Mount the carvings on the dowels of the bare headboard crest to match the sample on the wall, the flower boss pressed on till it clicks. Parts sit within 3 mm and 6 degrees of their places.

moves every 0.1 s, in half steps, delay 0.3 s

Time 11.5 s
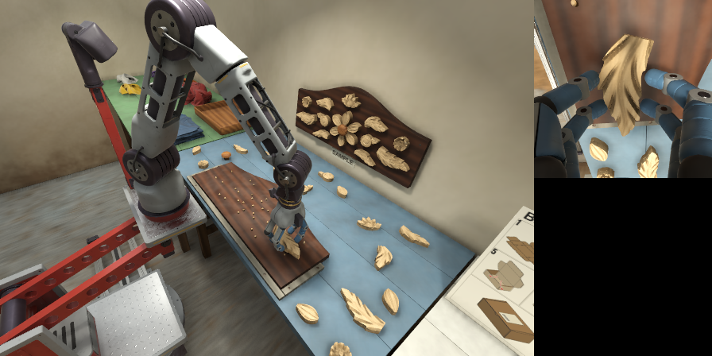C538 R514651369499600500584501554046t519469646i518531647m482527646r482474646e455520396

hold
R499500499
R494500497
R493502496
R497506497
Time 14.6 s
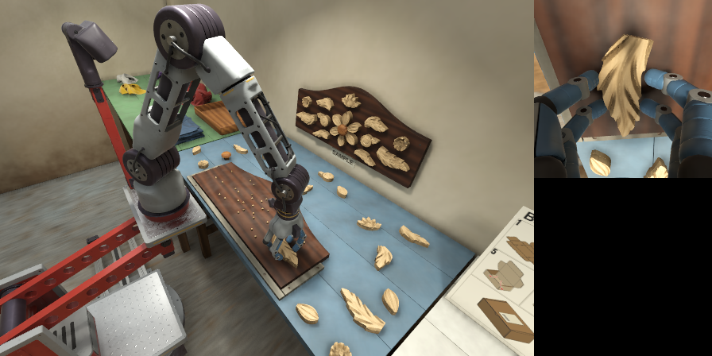C538 R513659368500600501585500553046t519469646i518531646m482527646r482474646e460523393

Rt500509498i501489498m501491498r501508498
Rt500503500i500496500m500497500r500503500
Rt500499500i500501500m500501500r500499500
hold
Rt500499500i500501500m500501500r500499500
Rr500499500
Rt500497500i500503500m500503500r500497500
hold
Ri500502500m500503500r500497500
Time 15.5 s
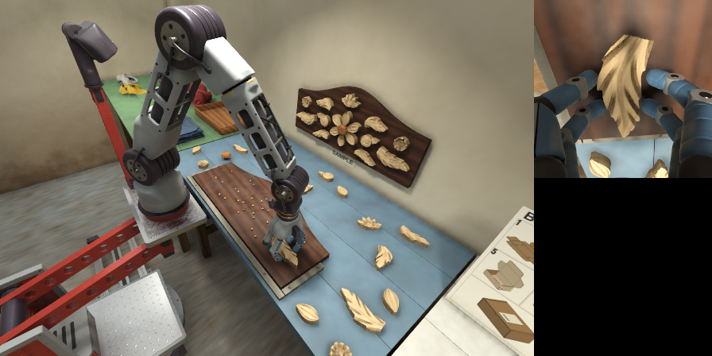C538 R513660368500600501585500553051t519466647i518533647m482529646r482471647e460523392

Rt500501500m500503500r500496500
Rm500503500
Rr500497500
R500498500
R500488500
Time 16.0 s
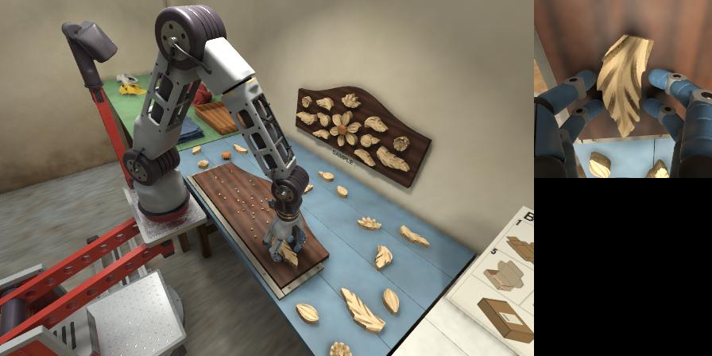C538 R513660368500600501585500553055t519464647i518535647m482533646r482467647e460523392

R500476500t500502500i500498500m500498500r500502500
R502464491500498500500t500501500i500499500m500499500r500501500
R506458481500496500500t500504499i500494499m500494499r500506499
R515468457500490500500t500502500i500499500m500499500r500501500
R524486432500484500500i500499500m500499500r500501500
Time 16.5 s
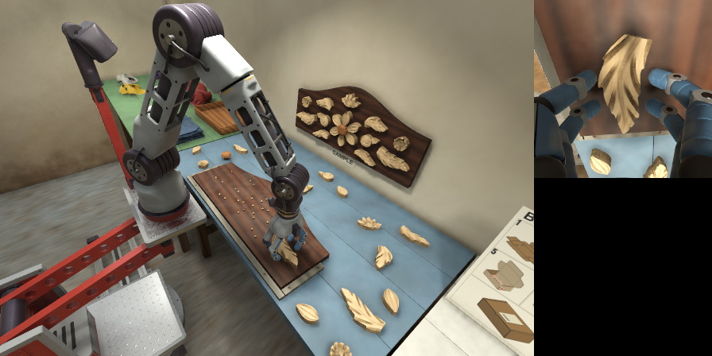C538 R513658368500600501585500553053t519466647i518535647m482534646r482466647e459522393

R531500407500478500500t500504499i500494499m500494499r500506499
R536504392499474499500t500501500i500499500m500499500r500501500
R539510384499474499500t500503500i500496500m500497500r500503500
R539512384497474500500t500499501i500502501m500502501r500498501
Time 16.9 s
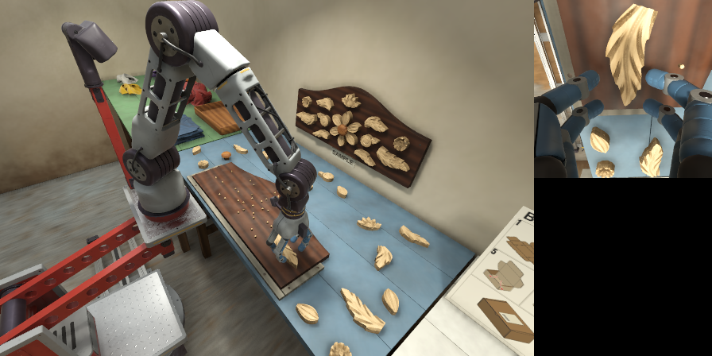C538 R516651359500600501581500559048t519468647i518532646m482531646r482469646e457522390

R535514394497476500500
R530514411499478499500
R523510437499484499500m500501500
R514506461499490499500
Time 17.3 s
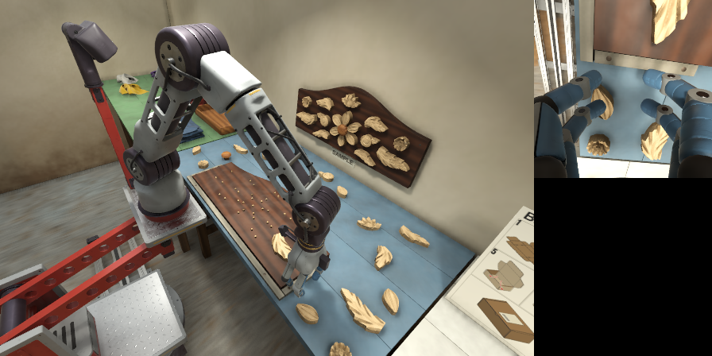C538 R524653335500600500568500573042t519471646i518529646m482528646r482471646e464531377

R505502483
hold
hold
R501510501
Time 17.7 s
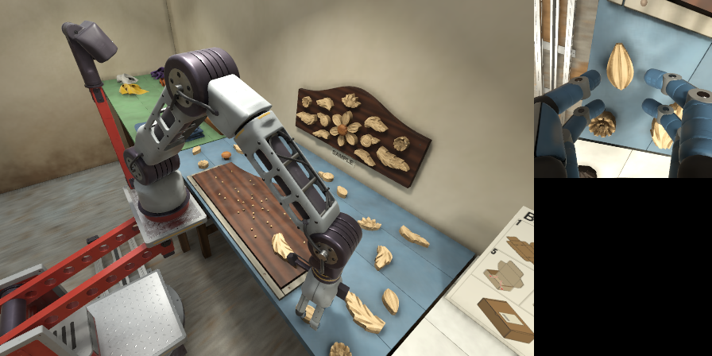C538 R529655321500600500559500581045t519470647i518530647m482530647r482470647e468539369

R501520501
R501530501
R500532500
R500530500
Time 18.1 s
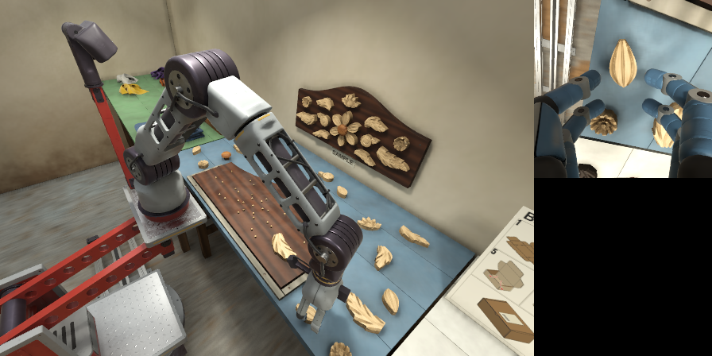C538 R529656320500600500558500581045t519470647i518531647m482530647r482470647e468539369

R500524500t500502500i500498500m500498500r500502500
R500514500t500506500i500494500m500495500r500506500
R500506500t500509500i500491500m500492500r500509500
R500502500t500511500i500489500m500490500r500511500
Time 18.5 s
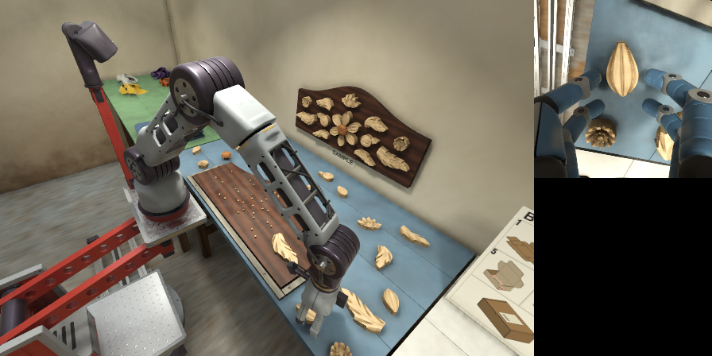C538 R529662320500600500558500581045t519470647i518531647m482530647r482470647e471542367

Rt500506500i500494500m500490500r500505500
Rt500500499i500500499m500495500r500506500
Rt500504498i500495498m500499499r500502499
Rt500509498i500490497m500496498r500507498
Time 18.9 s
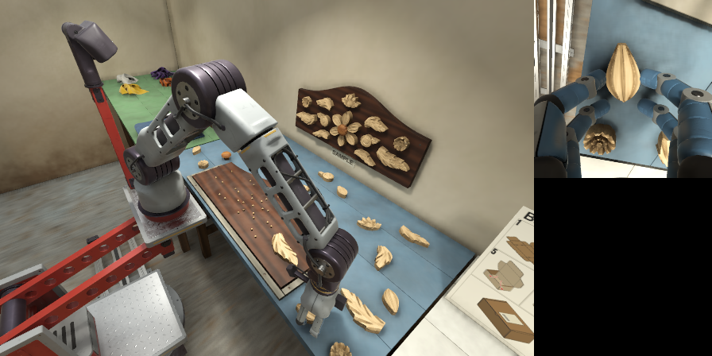C538 R529664320500600500558500581032t519477647i518525647m482523647r482478647e471543367

Rt500512497i500485496m500491497r500510496
R500498500t500513496i500482495m500489496r500511496
R500488503499500501500
R496476507
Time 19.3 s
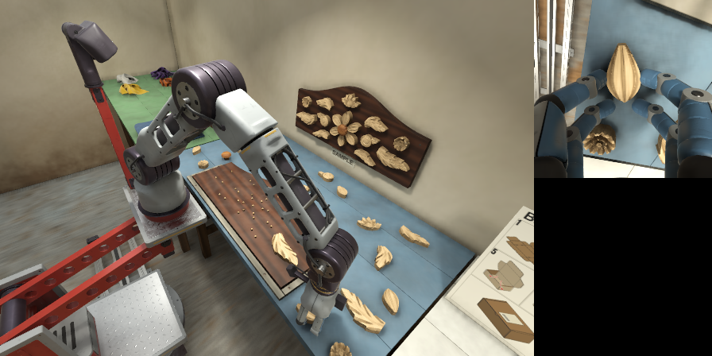C538 R529664320500600500558500581031t519478647i518525647m482517646r482484646e471543367

R488458525500508500500m500499500
R477446546500516500500
R462450577500524500500
R452464600500530500500
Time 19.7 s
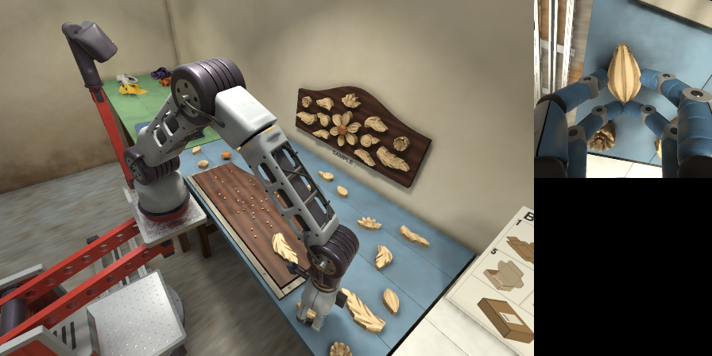C538 R529662321500600499558501581030t519479647i518525647m482508642r482493642e470541368

R444482614500534500500
R441494617503536500500
R440500619503536500500
R440500619501536501500
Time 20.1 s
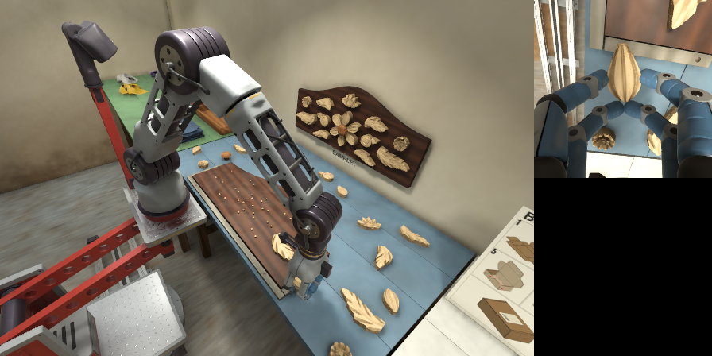C538 R522652336500600499571501570030t519479647i518525647m482508643r482493642e462529379

R442500620501536501500
R440498619501536499500
R440498619501536499500
R441500617501536501500
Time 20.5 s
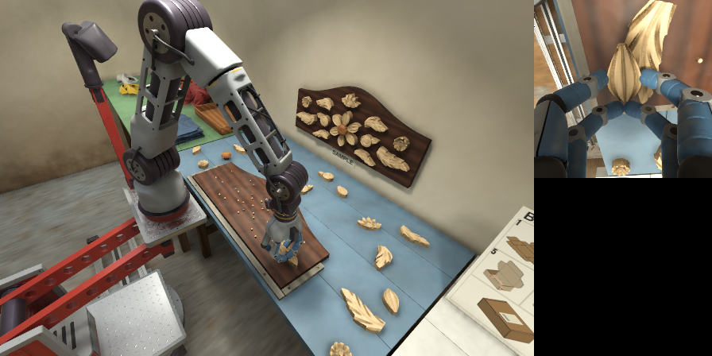C538 R509651362500600499587500549030t519479647i518525647m482508643r482493642e452519393

R448502607501534501500
R456502590503528500500
R469506564503520500500
R482514538501512501500
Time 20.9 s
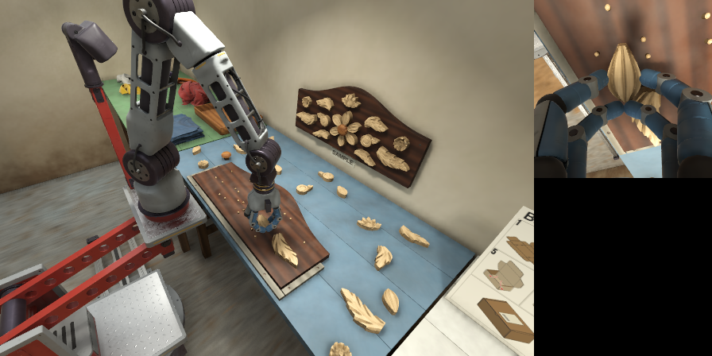C538 R496651387501600499597499524030t519479647i518525647m482508643r482493642e442513405

R492520517501506501500
R497522506
hold
R500504500
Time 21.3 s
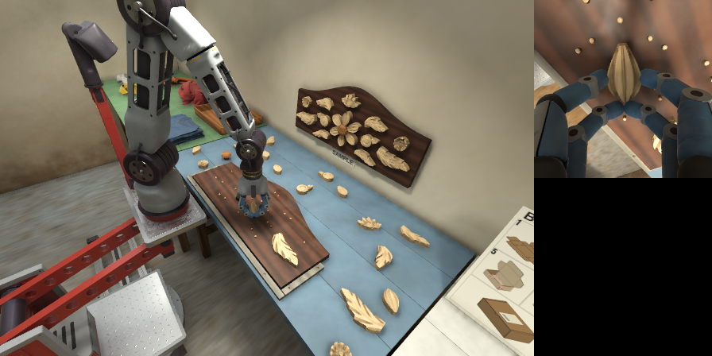C538 R488653401501600499600499508030t519479647i518525647m482508643r482493642e438511411

hold
hold
R501502499
R501506499
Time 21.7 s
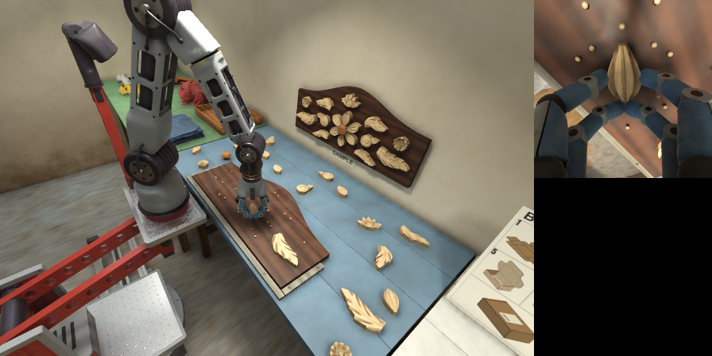C538 R488656402501600500600499507030t519479647i518525647m482508643r482493642e441512411

R500510500
R499510501
R500508500
R500508500
R500510500
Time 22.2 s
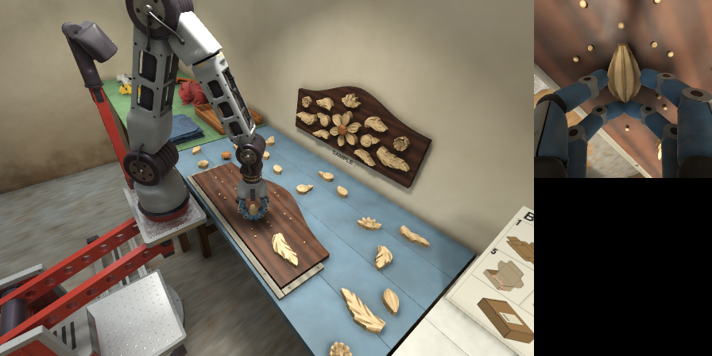C538 R488657402501600500600499508030t519479647i518525647m482508643r482493642e442512410

R500510500
R500506500
hold
hold
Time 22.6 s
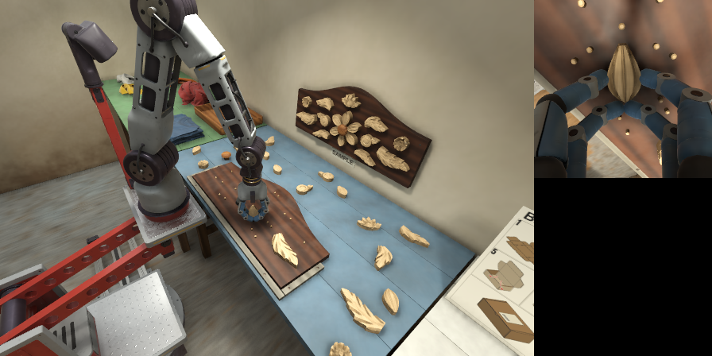C538 R488659402501600500600499508030t519479647i518525647m482508643r482493642e444513410

Rt500506498i500491498r500501500
Rt500501500i500499500m500499500r500501500
Rt500499500i500501500m500501500r500499500
hold
R500502500t500499500i500501500m500502500r500498500
Rt500499500m500502500r500498500
Rt500495500i500505500m500506501r500494501
Rt500494499i500506499m500514502r500485502
Rt500496499i500504499m500515503r500484503
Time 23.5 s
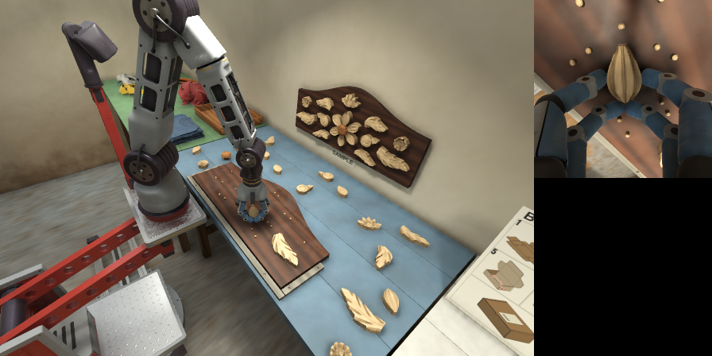C538 R488660402501600500600499508034t519477647i518527647m482509643r482492643e445513410

Rt500499500i500501500m500512503r500487503
Ri500499500
Ri500497500m500504501r500496501
Ri500497500m500502500
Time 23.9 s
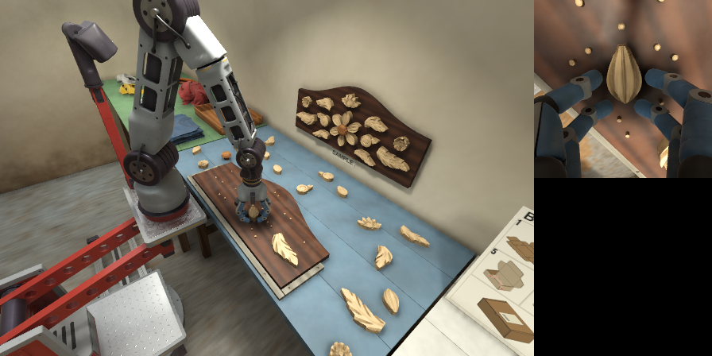C538 R488660402501600500600499508044t519471647i518532647m482523645r482478645e445513410

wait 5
R500494500
R500482500
R502470504500502500500t499497500i500503500m500503500r500496500
R502460513t499494500i500506500m500506500r500493500
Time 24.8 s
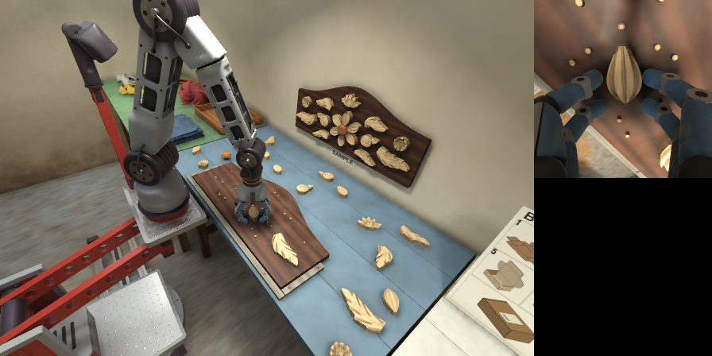C538 R488660402501600500600499508041t519472647i518528647m482528647r482473647e445513410

R503466532500504500500m500506500
R507480558500506500500
R511494586500508500500
R513498607500512500500
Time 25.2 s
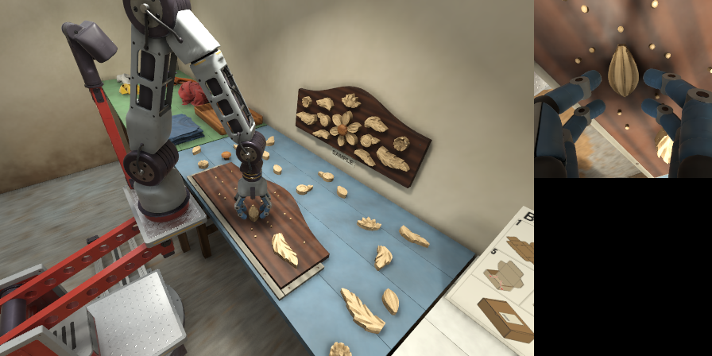C538 R488654403501600500600499507046t518469647i518531647m482530647r482470647e439511411

R515500620501514501500
R517502624503514500500
R515502625503512500500
R515500625501512499500
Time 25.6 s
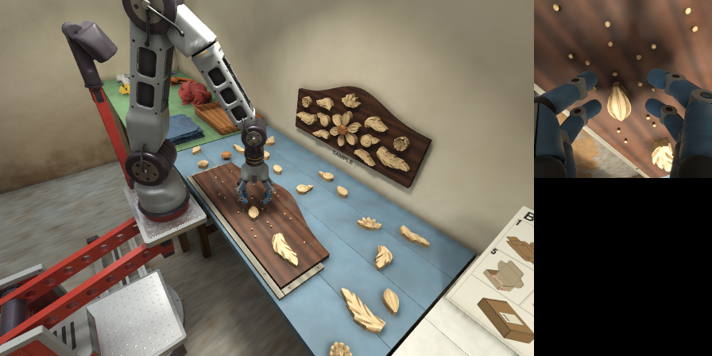C538 R490651420501600499600499500052t518466647i518534647m482534646r482466647e437511418

R517500627501514499500
R517502627503514500500
R515502625501514501500
R515500625501514501500
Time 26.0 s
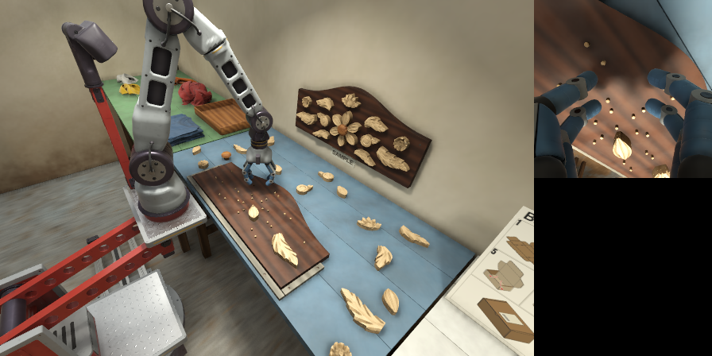C538 R493651447501600499600499491052t518466647i518534647m482534646r482466647e441512428

R517500627503512500500
R517502624503512500500
R517502624503514500500
R515502625503514500500
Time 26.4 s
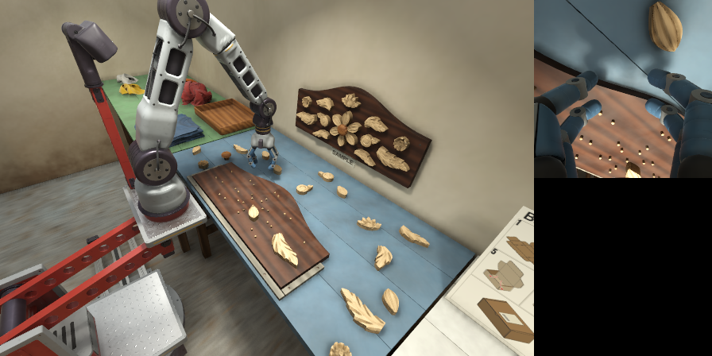C538 R496651474501600499598499480052t518466647i518534647m482534646r482466647e445516441

R515502625500512500500
R515504625500512500500
R517506624503514500500
R517510624503514500500
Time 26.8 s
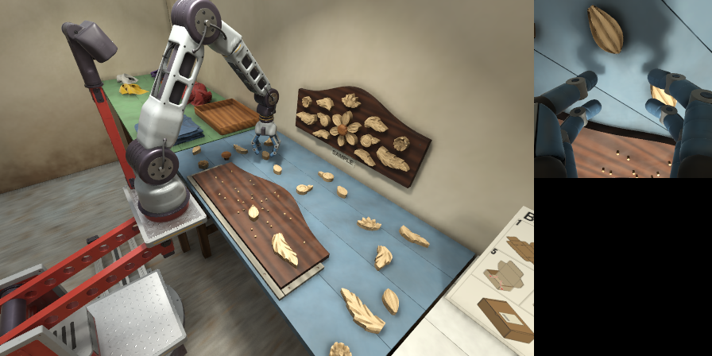C538 R500651501501600500596499471052t518466647i518534647m482534646r482466647e449523455

R515512617501512499500
R512512606500510500500
R509510582501508501500
R508508553503506500500
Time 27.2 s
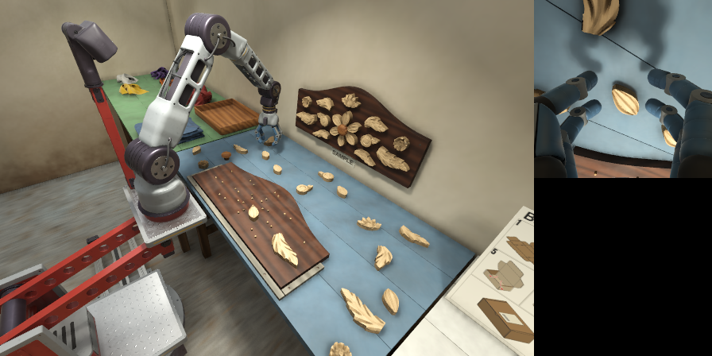C538 R503653527501600500592499461052t518466647i518534647m482534646r482466647e454533470

R504504528
hold
R501502501500500500500
hold
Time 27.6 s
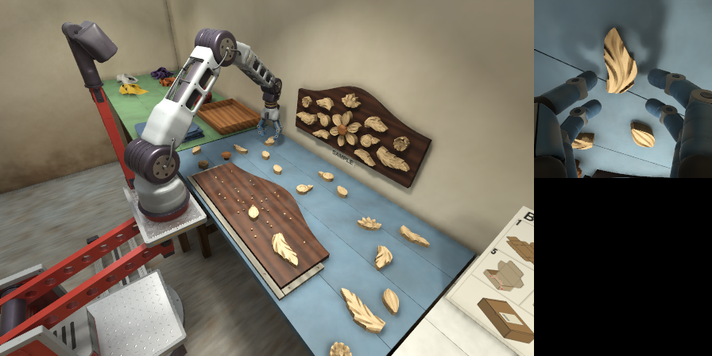C538 R505655545500600500590499456052t518466647i518534647m482534646r482466647e456543481

R500500500
R499504499
R500514500
R500526500
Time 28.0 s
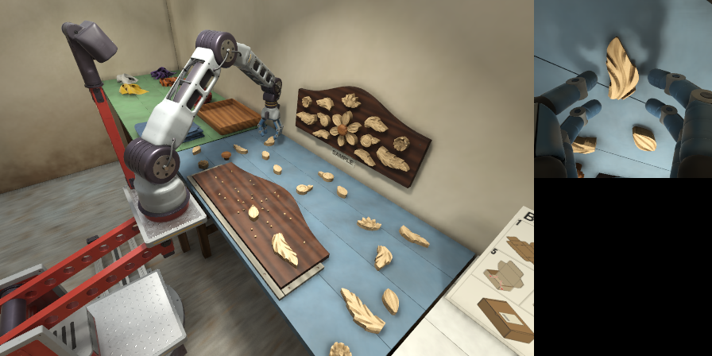C538 R505655547501600500590499455052t518466647i518534647m482534646r482466647e456544482

R500534500
R499532499
R500528500
R500520500t500504500i500496500m500497500r500503500
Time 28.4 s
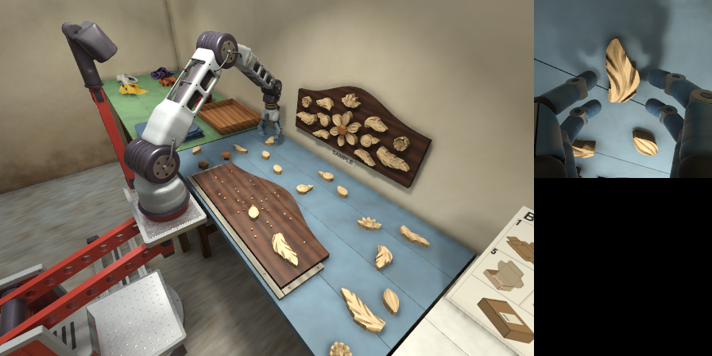C538 R505658547501600500590499456052t518466647i518534647m482534646r482466647e457545483

R500512500t500508500i500493500m500493500r500507500
R500504500t500511500i500490500m500490500r500510500
R500502500t500511500i500489500m500489500r500511500
Rt500505500m500496500
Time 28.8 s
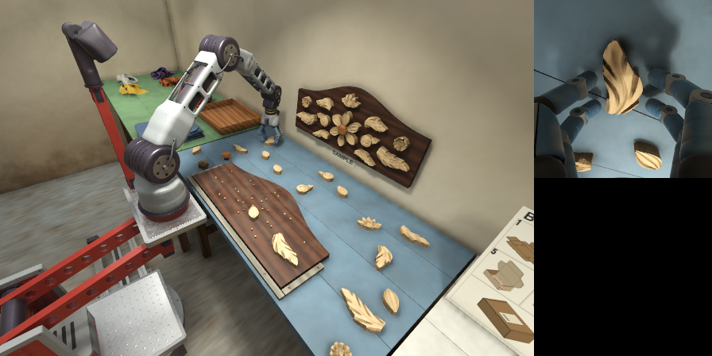C538 R505664547501600500590499456051t518467647i518534647m482534647r482466647e458548484

Rt500504498i500495498m500495498r500505498
Rt500508496i500489496m500489496r500510496
Rt500511496i500485495m500485495r500514495
Ri500486496m500486496
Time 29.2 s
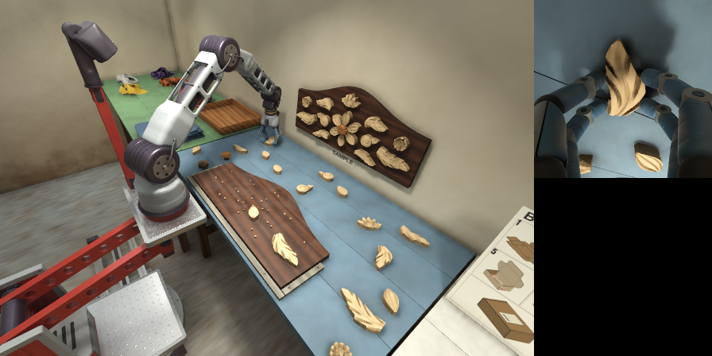C538 R505664547501600500590499456037t518474648i518527648m482528647r482473648e458548484

R498494493500498500500
R496482480500494500500r500513497
R491464457500486500500
R484450429500476500500
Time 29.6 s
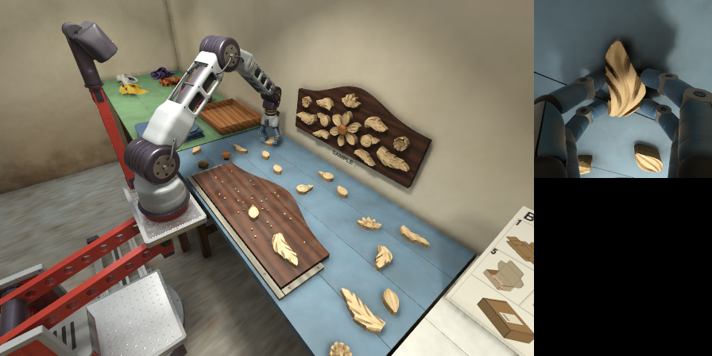C538 R505665547501600500590499456036t518475647i518527647m482527646r482473646e458548484

R477444403500468500500
R474454386500464500500
R471472378499460501500
R472488374499460501500
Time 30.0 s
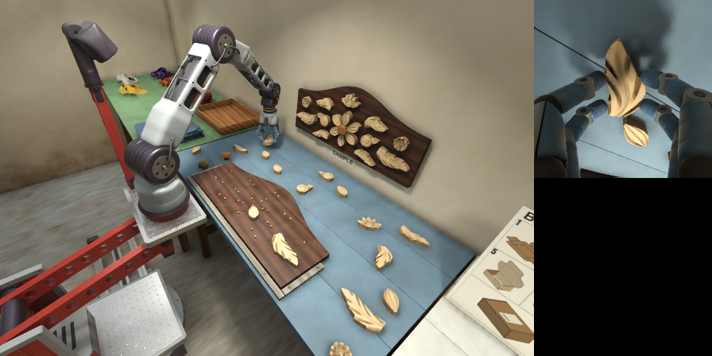C538 R502656535501600501595499468036t518475647i518527647m482527646r482473646e455540477

R473496375499460501500
R473498375500460500500
R470500375500460500500
R470500375497460500500
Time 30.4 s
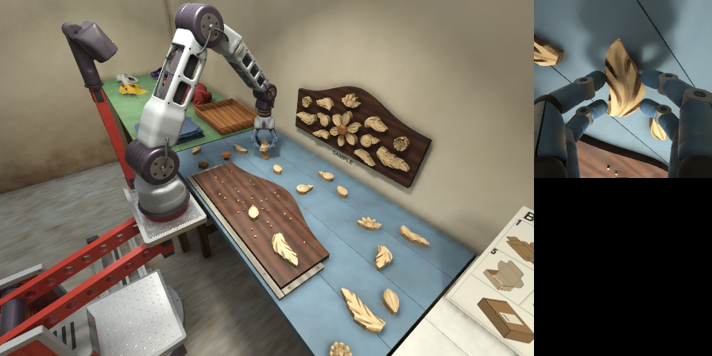C538 R497651509501600501600499496036t518475647i518527647m482527646r482473646e449525461

R470500375497460500500
R472498374499458501500
R475498382500462500500
R477500395499466499500
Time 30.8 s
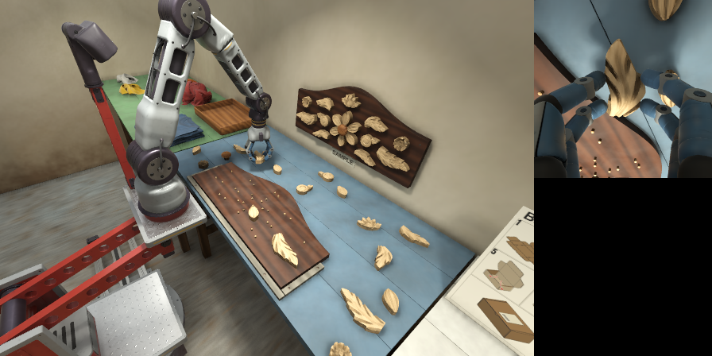C538 R491651482501600501597499526036t518475647i518527647m482527646r482473646e444517446

R482506419497474500500
R488514448499482501500
R493522472499490501500
R500524489
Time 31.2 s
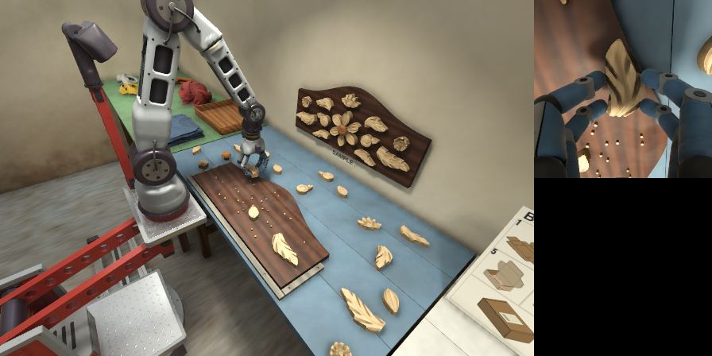C538 R485651458501600501586499551036t518475647i518527647m482527646r482473646e437512433

R500520497
hold
hold
hold
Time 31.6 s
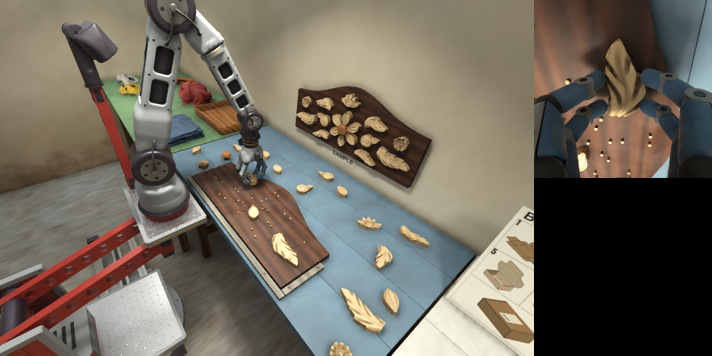C538 R485656452500600501583499556036t518475647i518527647m482527646r482473646e439512431

R501502501
R501504501
R501508501
R500508500
R500508500
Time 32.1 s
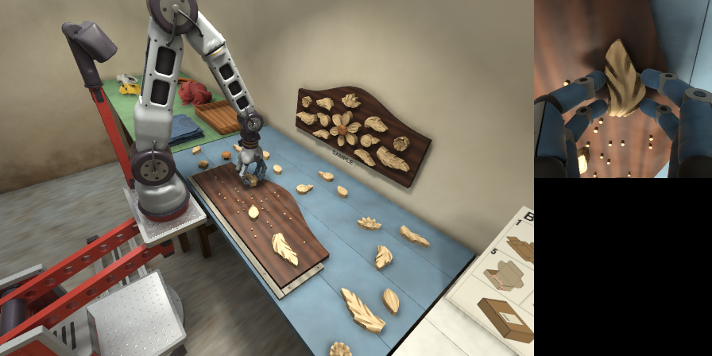C538 R484657453500600501583499556036t518475647i518527647m482527646r482473646e441513432

R500508500
R500510500
R500510500
R500506500
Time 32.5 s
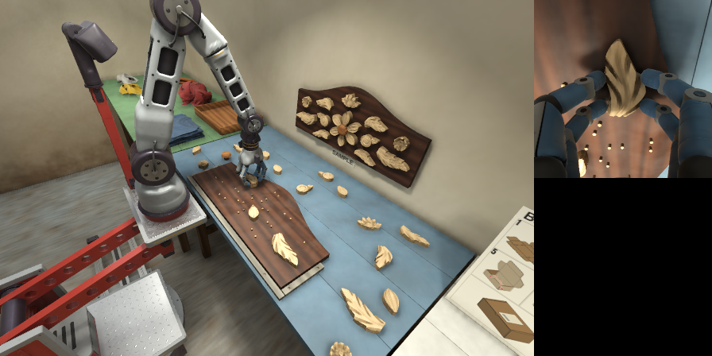C538 R485658453500600501583499556036t518475647i518527647m482527646r482473646e442514432

hold
hold
Rt500507498i500489497m500490498r500510498
Rt500502499i500496499m500496499r500503499
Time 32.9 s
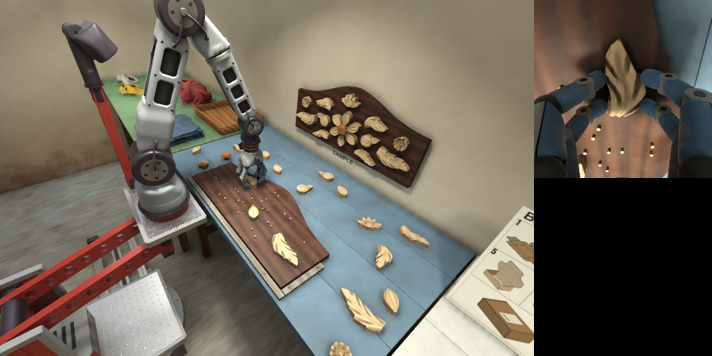C538 R485660453500600501583500556036t518475647i518527647m482527646r482473646e444514433

Rt500499500i500501500m500501500r500499500
hold
Ri500501500m500501500
Rt500499500i500501500m500501500r500499500
Rt500497500i500503500m500503500r500497500
Rt500496500i500504500m500504500r500496500
Rt500496500i500503500m500503500r500497500
Rt500498500i500501500m500501500r500499500
Rm500499500
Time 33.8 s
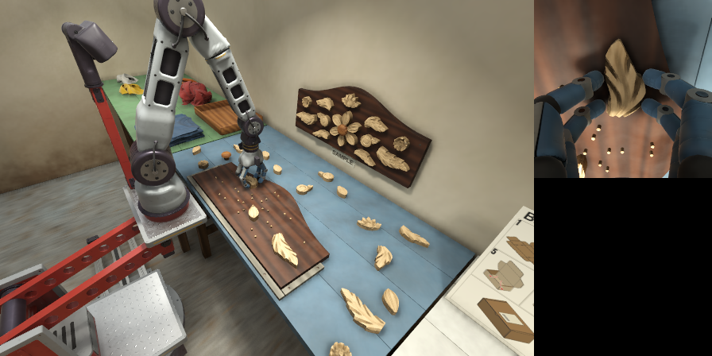C538 R485660453500600501583500556041t518472647i518529647m482530646r482471646e444514433

Rm500499500
R500498500
R500488500
R500476500t500502500i500498500m500499500r500501500
R498464509i500497500m500498500r500502500
R495460520500498500500t500506499i500492499m500492499r500508499
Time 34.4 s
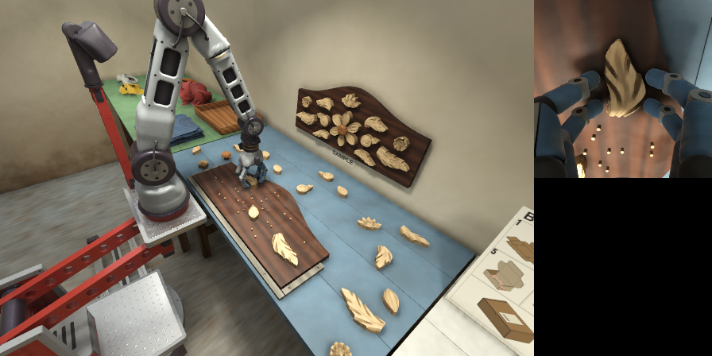C538 R485660453500600501583500556047t518469647i518532647m482531646r482468646e444514433

R489470544t500501500i500498500m500498500r500502500
R482486570500498500500
R474498596
R471500612500498500500
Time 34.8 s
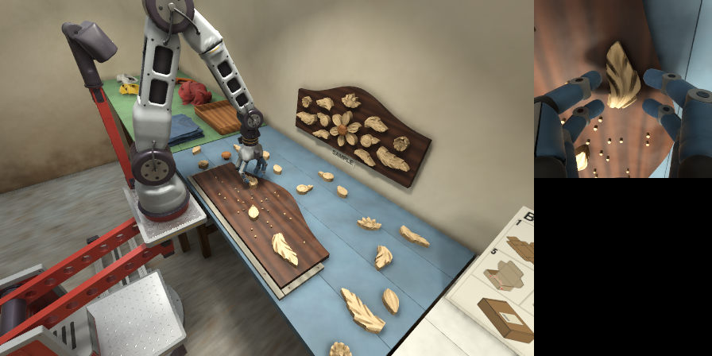C538 R484653455500600501583499556041t518471647i518529647m482529646r482471646e437512431

R470500622i500501500
R469500623500498500500
R469504623
R469506623501498501500
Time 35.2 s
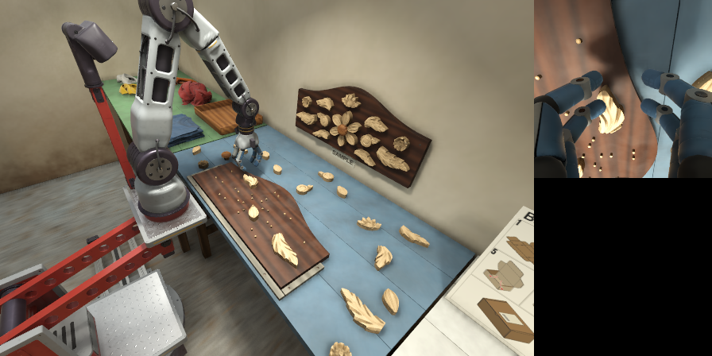C538 R479651474501600500582499557041t518471647i518528647m482528646r482471646e435513438

R467508622501496501500
R468512620
R472514610503498500500
R477514593
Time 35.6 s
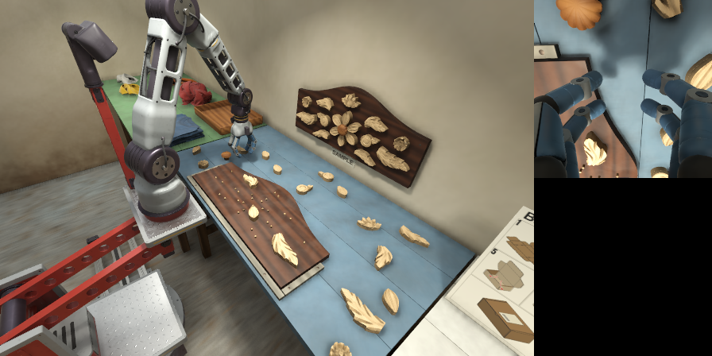C538 R472652500501600500581499559041t518471647i518529647m482528646r482471646e435516452

R483510566
R490506540
R495502517500498500500
hold
